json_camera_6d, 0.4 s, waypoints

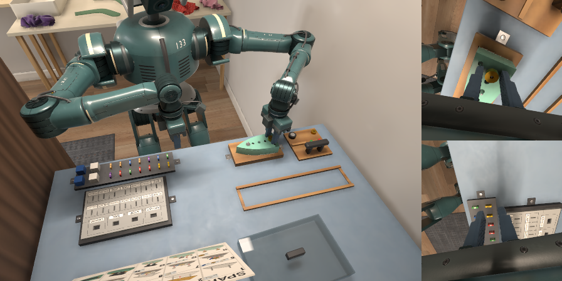R -112 3 793, -1 67 75, 35 70 -62, 23. L 224 -12 911, 0 67 74, 42 67 -61, 29. Base. Camera 743, 0 -67 -74
{"right": {"position": [-0.112, 0.003, 0.793], "rotation": [0.935, -0.260, 0.240, 0.354, 0.700, -0.620], "gripper": 0.023}, "left": {"position": [0.224, -0.012, 0.911], "rotation": [0.906, -0.317, 0.280, 0.423, 0.672, -0.608], "gripper": 0.029}, "base": [0.000, 0.000, 0.000]}

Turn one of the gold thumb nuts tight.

{"right": {"position": [-0.112, 0.003, 0.793], "rotation": [0.935, -0.261, 0.240, 0.354, 0.700, -0.620], "gripper": 0.023}, "left": {"position": [0.224, -0.012, 0.910], "rotation": [0.862, -0.380, 0.337, 0.508, 0.638, -0.580], "gripper": 0.021}, "base": [0.000, 0.000, 0.000]}
